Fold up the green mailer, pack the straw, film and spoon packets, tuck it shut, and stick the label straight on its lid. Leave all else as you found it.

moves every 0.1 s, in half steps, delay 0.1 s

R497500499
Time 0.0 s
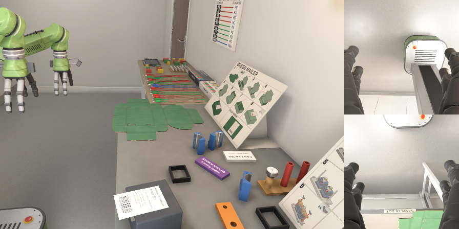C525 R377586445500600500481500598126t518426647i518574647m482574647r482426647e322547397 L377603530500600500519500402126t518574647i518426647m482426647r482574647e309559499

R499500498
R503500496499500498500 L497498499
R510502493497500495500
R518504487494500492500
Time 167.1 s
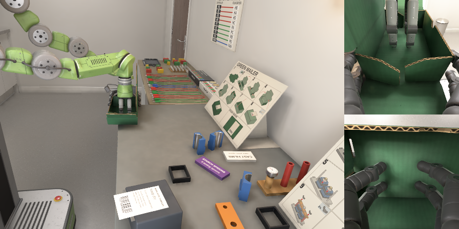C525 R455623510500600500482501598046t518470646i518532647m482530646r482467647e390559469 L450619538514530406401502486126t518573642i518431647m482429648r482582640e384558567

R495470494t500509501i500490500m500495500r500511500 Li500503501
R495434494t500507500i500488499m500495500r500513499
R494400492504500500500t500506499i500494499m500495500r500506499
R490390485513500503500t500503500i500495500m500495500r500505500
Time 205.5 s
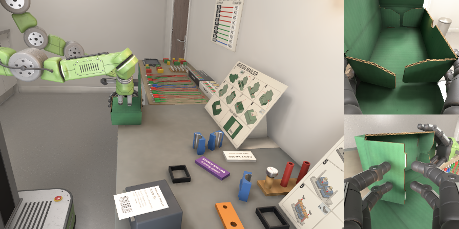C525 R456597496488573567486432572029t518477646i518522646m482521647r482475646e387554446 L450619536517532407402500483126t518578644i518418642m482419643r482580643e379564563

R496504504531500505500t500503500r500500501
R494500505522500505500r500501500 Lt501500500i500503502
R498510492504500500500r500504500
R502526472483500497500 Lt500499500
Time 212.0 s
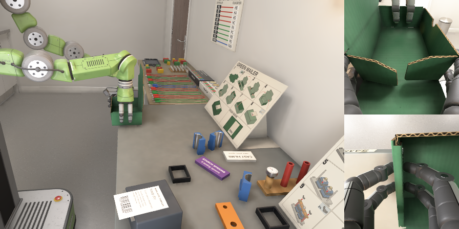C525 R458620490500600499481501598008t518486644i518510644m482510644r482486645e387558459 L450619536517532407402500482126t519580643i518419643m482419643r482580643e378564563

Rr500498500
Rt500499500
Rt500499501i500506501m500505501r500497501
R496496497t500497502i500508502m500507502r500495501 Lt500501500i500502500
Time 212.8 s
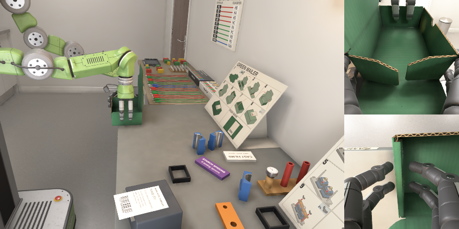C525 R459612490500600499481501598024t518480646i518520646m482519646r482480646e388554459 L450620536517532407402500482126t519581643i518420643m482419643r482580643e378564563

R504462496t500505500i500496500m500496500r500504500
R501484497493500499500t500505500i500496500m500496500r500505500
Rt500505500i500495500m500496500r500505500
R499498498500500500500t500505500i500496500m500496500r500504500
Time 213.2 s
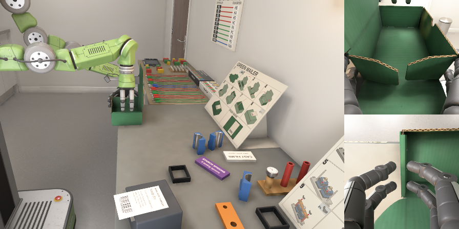C525 R460605489502600492479508598013t518486647i518515646m482515646r482485646e389551461 L450620536517532407402500482126t519581643i518420643m482419643r482581643e378564563

Rt500505500i500496500m500496500r500505500
Rt500505500i500495500m500496500r500505500
R497510499t500505500m500496500r500505500
R497520499t500504500i500495500m500495500r500505500
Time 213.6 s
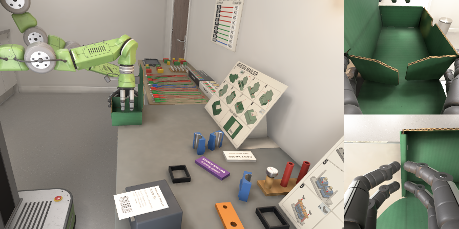C525 R460605489501600492479508598001t518493647i518510646m482510646r482491647e389551461 L450620536517532407402500482126t519581643i518420643m482419643r482580643e378564563

R496526497i500495500m500495500r500505500
R499522498t500502499i500497499m500498499r500502499
R498524496t500507497i500491496m500492496r500508496
R498530496
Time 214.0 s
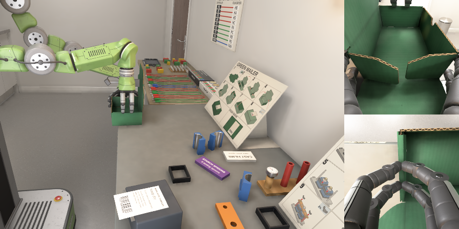C525 R460608489502600493479508598000t518494647i518507646m482506646r482493647e389552461 L450619536517532407402501482126t519581643i518420643m482419643r482580643e378564563

R497530495t500508497r500510496
Rt500509496i500490496m500491496r500511495
R497508495i500489496m500490496r500512495
R496480497t500510496i500488495m500489495r500513494
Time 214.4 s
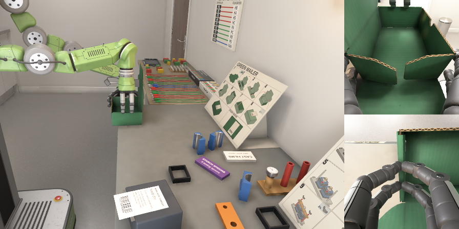C525 R460609489502600493480508598000t518495646i518507646m482506646r482493646e390552461 L450619536517532407402501482126t519581643i518419642m482419643r482581643e379564563

R493464517508500503500t500505497i500493497m500493497r500508496
R487458542520500504500t500493499i500504499m500505499r500496498
R486474538519500502500t500483500i500514500m500515501r500485500
R491488518t500483500i500516501m500516501r500484501
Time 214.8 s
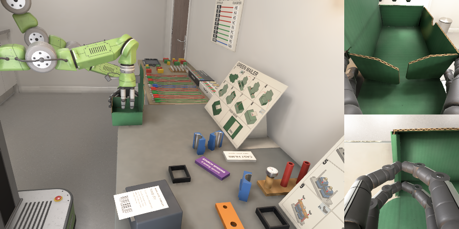C525 R459603495499600500479499598001t518492646i518508645m482508645r482492645e389549461 L451620536517532407402500482126t519581643i518419642m482419643r482580643e378564563

R497498504503500501500
hold
hold
hold
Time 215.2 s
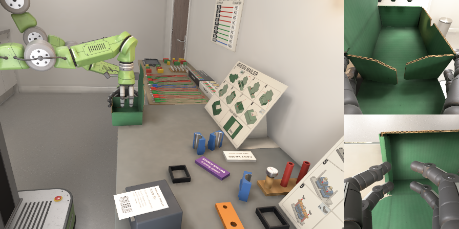C525 R458602496499600502479497598029t518477646i518522647m482522646r482478646e389549462 L450619536517532407402500482126t519581643i518419642m482419643r482580643e378564563

hold
R496498496
R496498496
hold
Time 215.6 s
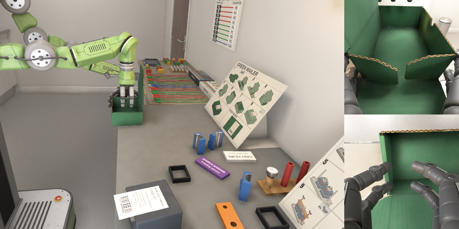C525 R458603496499600503479497598030t518477646i518523647m482523646r482478646e389549461 L450619536517532407402500482126t519581643i518419642m482419643r482580643e378564563

hold
R505510466489500496500i500498500m500499500r500501500
R510518439479500495500t500504500i500495500m500496500r500505500
R506514448483500497500
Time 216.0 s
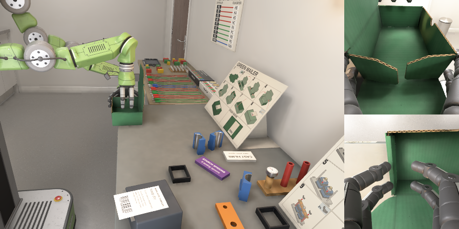C525 R460604490501600496480504598028t518478646i518521647m482521646r482479646e389550460 L450620536517532407402500482126t519581643i518419642m482419643r482580643e378564563

Ri500495500m500496500r500505500
Rt500504500i500495500m500496500r500505500
Ri500495500m500496500r500505500
Rt500504500i500495500m500496500r500505500
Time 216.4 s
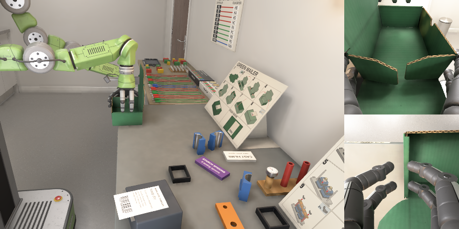C525 R460605487501600493479507598016t518483646i518515647m482516646r482485647e389551460 L450620536517532407402500482126t519581643i518419642m482419643r482580643e378564563

Rt500504500i500495500m500496500r500505500
Ri500495500m500496500r500505500
R499502498t500504500i500495500m500496500r500505500
R499512498t500504501i500495500m500496501r500505500
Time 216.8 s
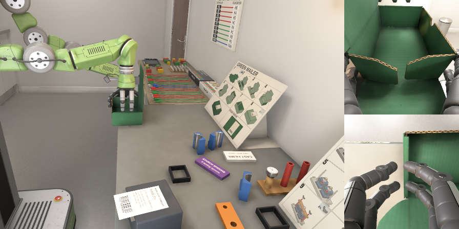C525 R460605487501600493479507598006t518487646i518509647m482512646r482491647e389551460 L450620536517532407402500482126t519581643i518419642m482419643r482580643e378564563

R499522498t500504501i500495500m500496501r500505500
R497524499t500504500i500496500m500495500
R496522497t500506500m500495500
R496530496t500504498i500495498m500496498r500507497
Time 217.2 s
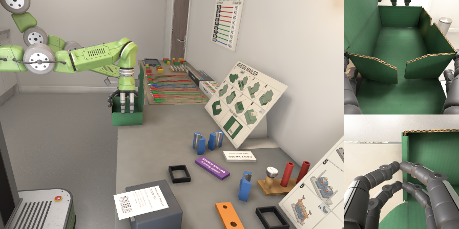C525 R460608488502600493479507598000t518491647i518503646m482506646r482493648e389552460 L450619536517532407402501482126t519581643i518419642m482419643r482580643e378564563

R497536495t500505498m500496499r500508497
Rt500506497i500497499e500522500 Le503498501
R497526495t500506497
R497502495i500499501
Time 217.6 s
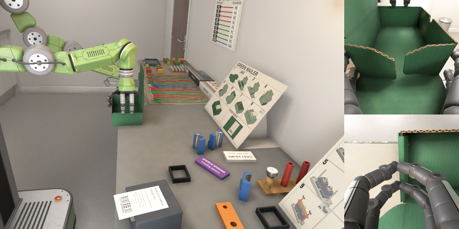C525 R460609488502600493479507598000t518490647i518500643m482502643r482492648e389553460 L450619536517532407402501482126t519581643i518419642m482419643r482581643e379563563

R496476497501500502500i500500501m500500501 Lm500501500
R493464521511500504500t500500499i500504501m500505501r500503497
R486462545520500504500t500491500i500514501m500513501r500491499
R485478537517500503500t500486500i500520501m500517501r500483499
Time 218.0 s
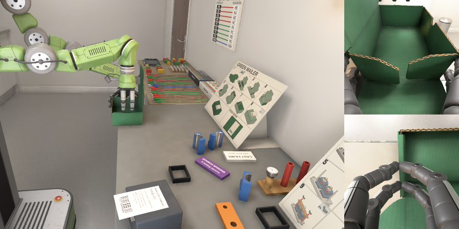C525 R459604492500600499479501598003t518488646i518507646m482509646r482492646e389550461 L451620536517532407402500482126t519581643i518419642m482420643r482581643e379564563

Rt500488500m500515501
R498498501
Rm500503500
R502502495497500499500t500502500i500497500m500497500r500503500 Le508486503
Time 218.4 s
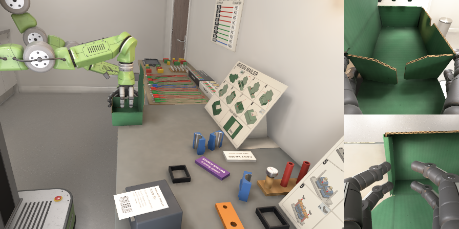C525 R458602494499600503479497598031t518476646i518523647m482523647r482477646e389550461 L450619536517532407402500482126t519581643i518419642m482420643r482581643e378564563

R505510473487500497500t500505500i500495500m500495500r500505500
R507516456480500496500i500495500m500495500
R505512464485500496500t500505500i500495500m500495500r500505500
Rt500505500i500495500m500495500r500505500
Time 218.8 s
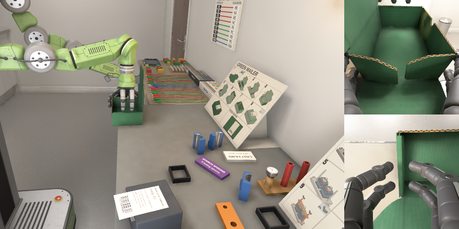C525 R460605488501600493479507598020t518482646i518518647m482518647r482482647e389551461 L450620536517532407402500482126t519581643i518419642m482420643r482581643e379562564

R498500496t500505500i500495500m500495500r500505500
Rt500505500i500495500m500495500r500505500
Rt500505500i500495500m500495500r500505500
Rt500505500i500494500m500495500r500505500
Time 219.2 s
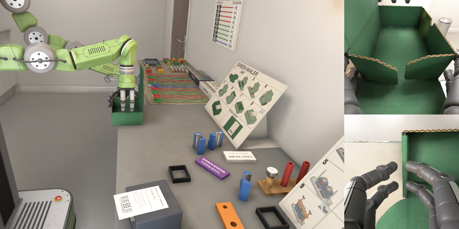C525 R460605488502600493479507598008t518488646i518512647m482512647r482488647e389551461 L450620536517532407402500482126t519581643i518419642m482420643r482581643e379562564

Rt500505500i500494500m500495500r500505500
R497500499t500505500i500494500m500495500r500505500
R497510499t500504500m500495500r500505500
R499522498t500506497i500489495m500490496r500510496
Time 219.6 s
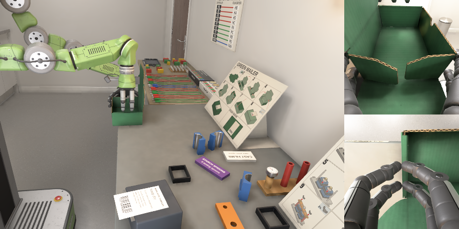C525 R460606488502600493479507598000t518493647i518507648m482507647r482493647e389551461 L450620536517532407402500482126t519581643i518419642m482420643r482581643e379562564

R499526498t500510495i500485492m500486493r500514493
R498524496t500504498i500493497m500494497r500506497
R496528497
R497534495i500496499m500497499r500506497
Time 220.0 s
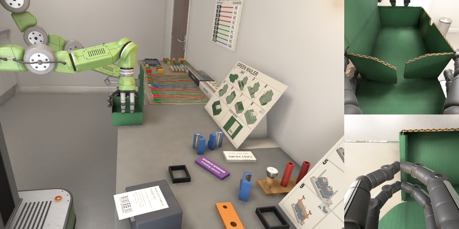C525 R460608488503600493479507598000t518492647i518503645m482504645r482492647e389552461 L450619536517532407402501482126t519581643i518419642m482420643r482581643e379562564

R497536495t500505498i500497500
R497528495t500505498r500507497
R497502495t500509496i500495499m500496499r500512495
R496476500501500502500t500509497i500496500m500497500r500511496
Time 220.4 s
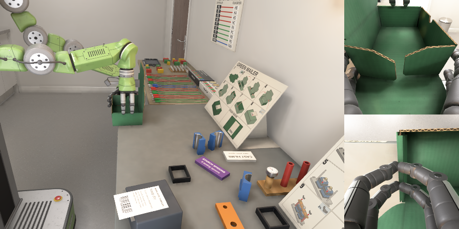C525 R460608488502600493479507598000t518491647i518502644m482503644r482491647e390552461 L450619536517532407402500482126t519581643i518419642m482420643r482581643e380562564

R491464522511500504500t500503498i500501500m500501500r500505497
R486462545520500504500t500492500i500511501m500512502r500493499
R486476536517500503500t500486500i500518501m500518502r500486500
Rt500486500i500517501m500516501r500485500
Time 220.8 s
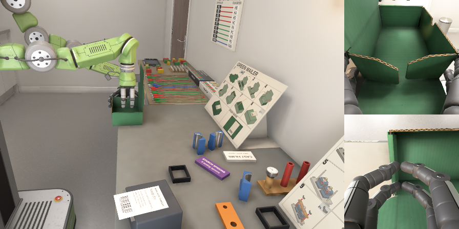C525 R459603495499600502479498598012t518485647i518513646m482513646r482487646e389549461 L450620536517532407402500482126t519581643i518419642m482420643r482581643e379562564

Rt500492500
Rr500496500
hold
hold
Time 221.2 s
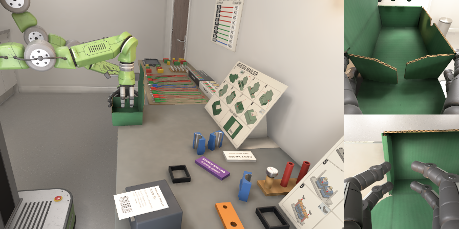C525 R459603495499600503479497598030t518477647i518523646m482523646r482477646e389549461 L451620536517532407402500482126t519581643i518419642m482420643r482581643e379562564

R497500499
hold
hold
R499498498
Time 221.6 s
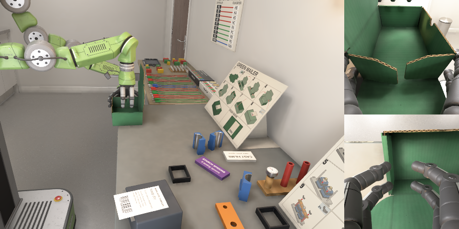C525 R459603495499600503479497598030t518477647i518523646m482523646r482477647e389549461 L450619536517532407402500482126t519581643i518419642m482420643r482581643e379562564

hold
hold
R506504486497500495500t500494500i500505500m500506500r500494500
R510508475496500491500t500490500i500510500m500510500r500490500
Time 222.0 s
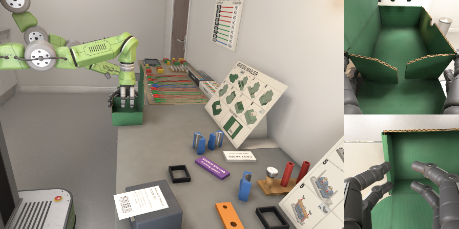C525 R460603494500600502479498598033t518476647i518524646m482524646r482476647e389549461 L450620536517532407402500482126t519581643i518419642m482420643r482581643e379562564

R507506479495500494500
hold
R499500498499500498500
hold
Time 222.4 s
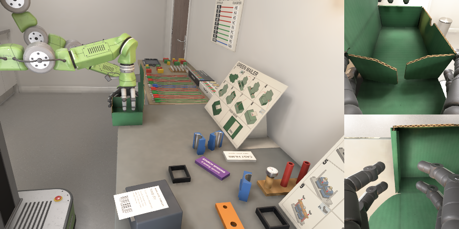C525 R461604492503600500479501598050t518467647i518533646m482533646r482468647e389551460 L450620536517532407402500482126t519581643i518419642m482420643r482581643e379562564

hold
R497504499
R497536499
R496570502 Lt500502498i500498499m500497498r500503498
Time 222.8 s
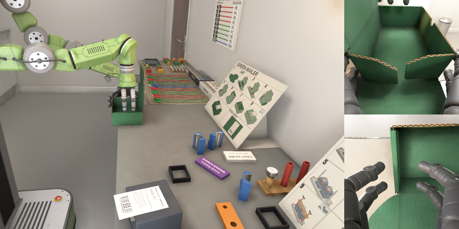C525 R461607492503600500479501598050t518467647i518533646m482533646r482467647e389552460 L450619536517532407402500482126t519581643i518419642m482420643r482581643e379562564

R496584506 Lt500504497i500496498m500495497r500504497
R497578508 Lt500503498
R496560506
R497544504 L496496506t500495503i500504502m500503502r500497502
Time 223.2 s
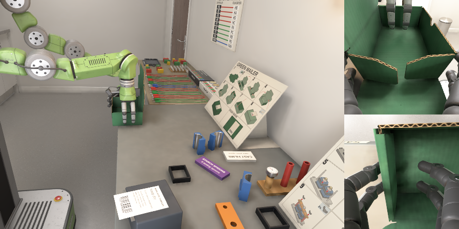C525 R461622494503600500479501598050t518467647i518533646m482533646r482467647e388558461 L450620536517532407402500482126t519584641i518416641m482416640r482584640e379562564

R498522501 L489484541t500489506i500510505m500509505r500491505
Ri500502502 L483470578t500487505i500513505m500512506r500489506
L484452593503502496500i500511504m500512504r500489504e497474544
Ri500503503m500502501 L484442586505504491500t500495501i500509502m500510502r500490502e494474537
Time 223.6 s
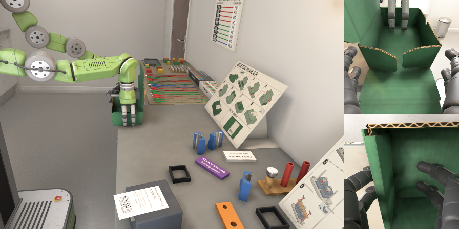C525 R461623494503600501479499598048t518467647i518531645m482532646r482467647e389558461 L447614549517532407402502482126t519571646i518428646m482427646r482574646e379558570

L487450564509510482500i500511501m500511501r500489501
Ri500504503 L491466545514514473500t500498500i500512500m500512500r500488500
Ri500505503m500503501 L492482529515518468500t500495500i500512500m500511500r500488500
L494488523515518468500t500490500i500511500m500511500r500489500
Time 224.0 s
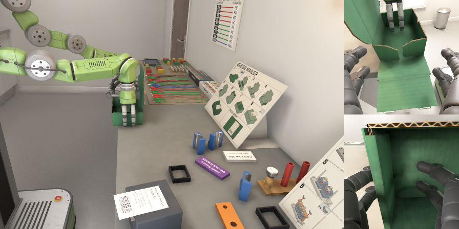C525 R461623494503600502479499598048t518467647i518531645m482532646r482467647e389558461 L445607559515537409402519491109t519567647i518442647m482442647r482558647e378555574

Ri500506504m500503501 L495490522515516468500t500490500i500512500m500512500r500488500
Rm500503501 L495492521515516468500t500491500i500512500m500512500r500488500
Rm500503501 L495494521515516468500t500491500i500512500m500511500r500488500
Ri500507503 L496494520515516468500t500491500i500512500m500512500r500488500
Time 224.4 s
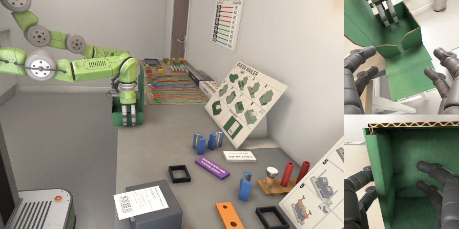C525 R461623494503600502479499598048t518467647i518531646m482534647r482467647e389558461 L443605564515544411409541506082t519554647i518456647m482456647r482544647e376556574

Ri500508503 L495494518515516468500t500491500i500512500m500512500r500488500
L494496519515516468500t500490500i500512500m500512500r500488500
Ri500509503 L494496519515516468500t500490500i500512500m500512500r500488500
Rm500501500 L495496518515518468500t500490500i500512500m500512500r500488500
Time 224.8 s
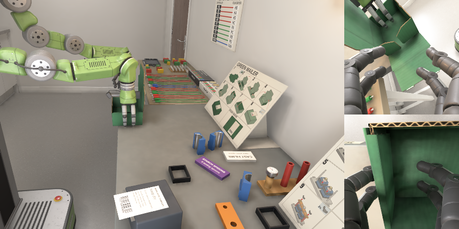C525 R461623494503600502479499598048t518467647i518531646m482534647r482467647e389558461 L442605568516549414420558519058t519543647i518469647m482468647r482532647e375557574

Ri500509503 L494500514515518468500t500488500i500505500m500506500r500495500
Ri500510503 L495504512514518469500t500488500i500506500m500506500r500495500
L494508510512518470500t500488500m500504500r500496500
Rm500500499 L494510510511520468500t500497499i500506499m500506499r500494499
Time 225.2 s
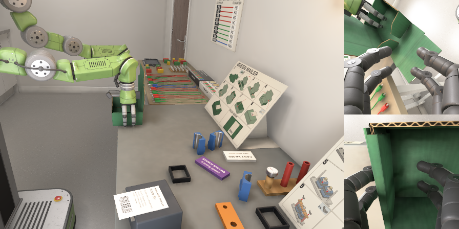C525 R461623494503600502479499598049t518467647i518531646m482534647r482467647e389558461 L441605572517555418441572537032t519527647i518479647m482478647r482522647e372559574

Ri500511503 L492516506511520468500t500489497i500518494m500518494r500481494
L493518504511520468500t500495500i500499500m500501500r500499500
Rm500499500 L494524501509520469500t500493499i500505498m500506498r500494498
Ri500512503 L494526501509522469500t500501502i500491503m500491503r500509503
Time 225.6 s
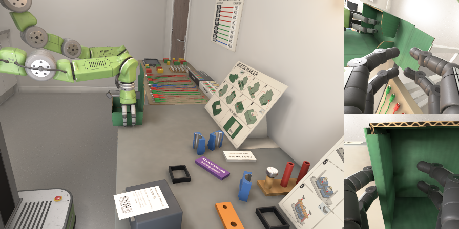C525 R461623494503600502479499598049t518467647i518532646m482534646r482467647e389558461 L439609573518557420465580549017t519519646i518486645m482486645r482514645e370563573

L493528499510522471500t500501501
Ri500512503 L493526499508520471500
Ri500513503 L495516498506514481500
Li500499500m500499500r500501500
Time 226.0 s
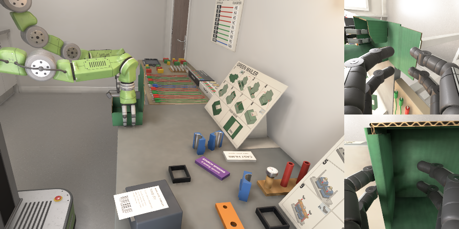C525 R461623494503600502479499598049t518467647i518532646m482533646r482467647e389558461 L438614573518558421488581557023t519520647i518480647m482480647r482520647e369567573

hold
Ri500513503
Ri500514503
hold
L502500499
hold
Ri500514503
hold
Ri500515503
hold
L501512497
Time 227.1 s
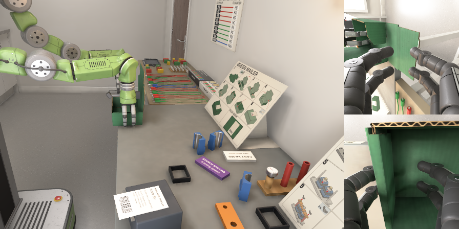C525 R461623494503600502478499598049t518467647i518532646m482533646r482467647e389558461 L438614573518559421488581557024t519520647i518480647m482480647r482520647e370567573

L504534496
Ri500515503 L506550495
L506554495
Ri500516503 L506544486
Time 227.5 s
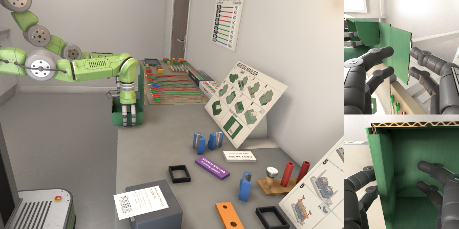C525 R461623494503600502478499598050t518467647i518532646m482533646r482467647e389558461 L439623572517558420488581557024t519520647i518480647m482480647r482520647e371568574

L507524470
L508506458
L509498455
L508480462
